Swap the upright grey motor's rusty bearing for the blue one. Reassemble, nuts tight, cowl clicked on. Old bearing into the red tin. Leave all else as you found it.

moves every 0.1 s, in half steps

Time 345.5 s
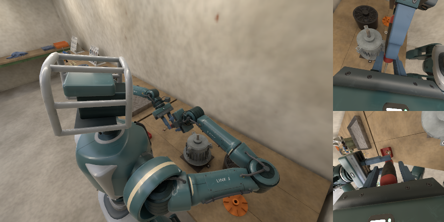C537 R494643402456573552547568444055e559616311 L493649404545571446423500436027e399608464

R500500500500500500460
R500500500500500500460
R500500500500500500460
R500500500500500500467
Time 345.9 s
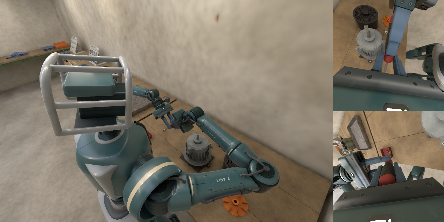C537 R494643402456573552547568444030e559616311 L493650404545571446423500436027e399608464

hold
hold
hold
L500500500501500498522
hold
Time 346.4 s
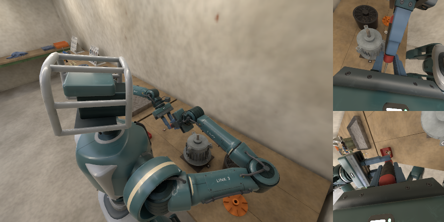C537 R494643402456573552547568444029e559616311 L493649404545571446423500436027e399607464

hold
hold
hold
hold
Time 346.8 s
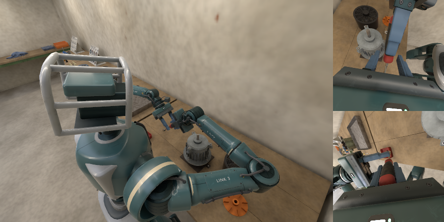C537 R494643402456573552547568444029e559616311 L493649404546571446423501436049e399607464

L496494505
L488482514
L481470523
L473460529
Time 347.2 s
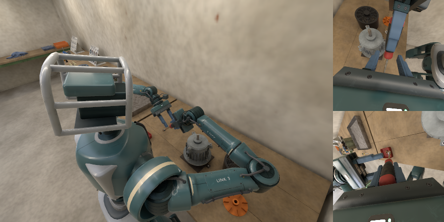C537 R494643402456573552547568444029e559616311 L490645408546571446423501436049e395607463

R513490503489508501500 L473454545
R536472510469522503500e499454523 L475448570
R567456520453538503500e492428538 L484458594
R596448529442550501500 L500478612
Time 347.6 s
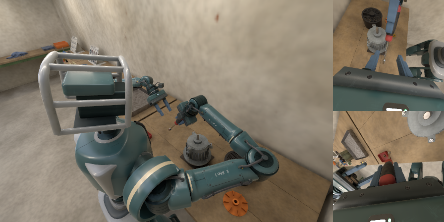C537 R504637405464584541533552421029e558608316 L486636423546571446423501436049e387605461

R616452533439556498500 L514498619
R627460536440560494500 L524510620
R616482533444560489500 L522516607
R593506526452556486500 L514516585
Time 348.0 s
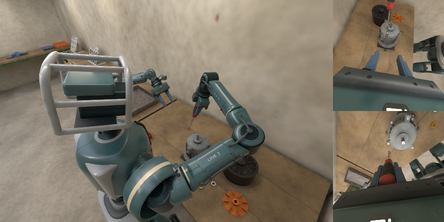C537 R526630411478596517500517401029e552594329 L489637445545571446423500436049e390607463

R558522515468540486500 L509510555
R526524506486520491500 L505504522
R506518502 L502500504
R499514502
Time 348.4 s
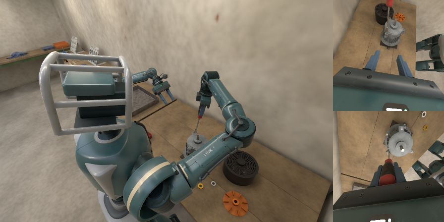C537 R534634413486599506482504402029e548592336 L490639452545571446423500436049e393607463

R499510502
hold
hold
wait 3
R497498500
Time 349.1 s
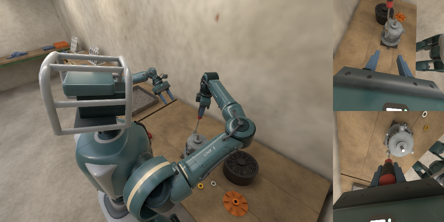C537 R533635413487599506482504402029e548593336 L490639452545571446423500436049e393607463

R493498502
R489500507
R492502506
R497504503
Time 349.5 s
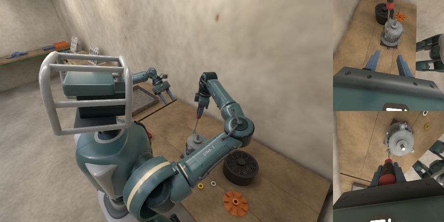C537 R532635414487599506482504402029e548593337 L490639452545571446423500436049e393607463

R500506500
R500508500
R500508500
R500500500
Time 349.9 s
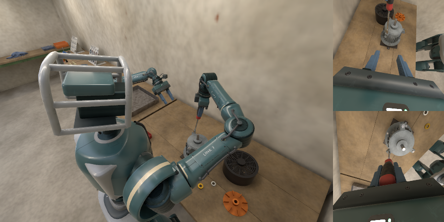C537 R532636414487599507482504402029e548594337 L490639452546571446423500436049e393607463

hold
hold
hold
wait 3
R499500502
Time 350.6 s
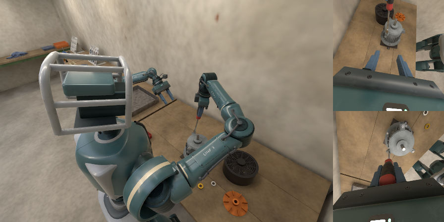C537 R532636414487599506482504402029e548593337 L490639452545571446423500436049e393607463

R496502502
R495502503
R493502502
R492502504
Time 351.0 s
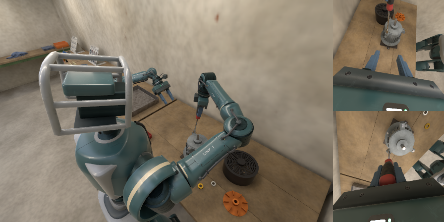C537 R531636415487599506482504402029e548593337 L490639452545571446423500436049e393607463

R493502505500500503500
R495502506
R498502506
R496502505
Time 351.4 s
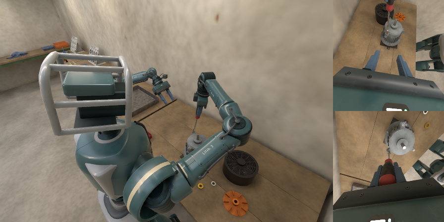C537 R531636415487599506482503402029e547593338 L490639452545571446423500436049e393607463

R494502500
R494500495
R494500495502500501500
R487500502497500495500
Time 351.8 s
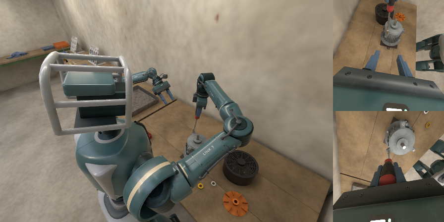C537 R530636415488599507482504402029e548593337 L490639452545571446423500436049e393607463

R478500513490500487500
R483498511492500488500
hold
hold
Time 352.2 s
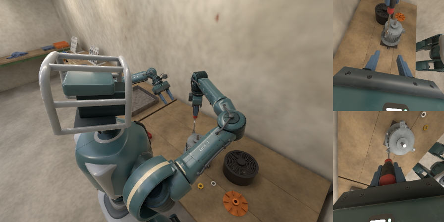C537 R527636417495600502482501402029e544591342 L490639452546571446423500436049e393607463

hold
R497500500500502500500
R499502502497520500500
R503502500497540503500
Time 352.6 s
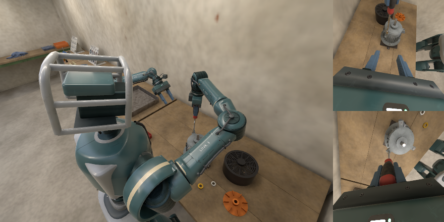C537 R527636417495600502477501403029e544591342 L490639452545571446423500436049e393607463

R501504498497552503500
R500504500496554502500
R500502500496554502500
R500502500496554502500
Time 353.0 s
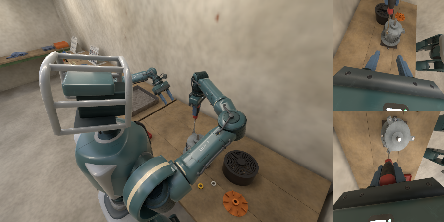C537 R527637417495600503438499421029e544590342 L490639452545571446423500436049e393607463

R500504500496554502500
R502504501495554503500
R504504498496554505500
R501502496497554503500
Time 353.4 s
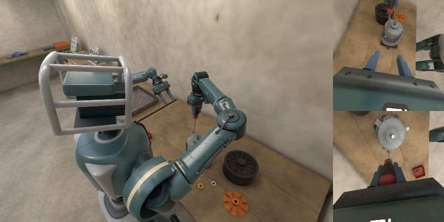C537 R528637416495600503413497450029e544589341 L490639452545571446423500436049e393607463

R498502499496556502500
R500504500495556503500
R500502500495556503500
R503504497496556505500
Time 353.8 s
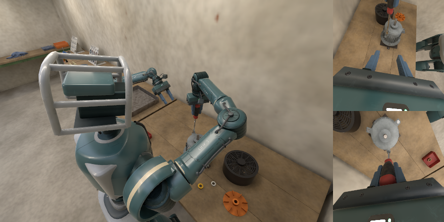C537 R528637416495600503401496486029e544588341 L490639452545571446423500436049e393607463

R503504497496558505500
R500502500495556503500
R498502499496544502500
R501502498497532503500
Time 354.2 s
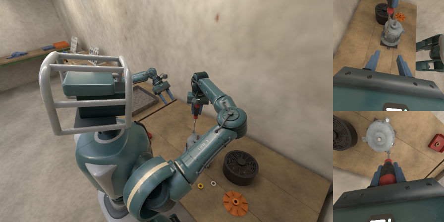C537 R528637416495600503402495518029e543587341 L490639452545571446423500436049e393607463

R503504500497526503500
R503504500497524503500
R501502498499522502500
R501502498499522502500
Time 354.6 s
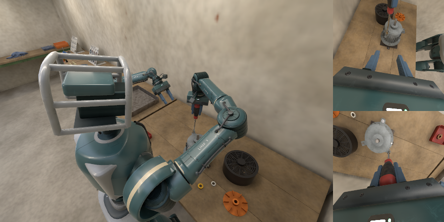C537 R528637416495600503405494531029e544586340 L490639452546571446423500436049e393607463

R500504497499524502500
R500502497499524502500
R500500500500498500500
hold
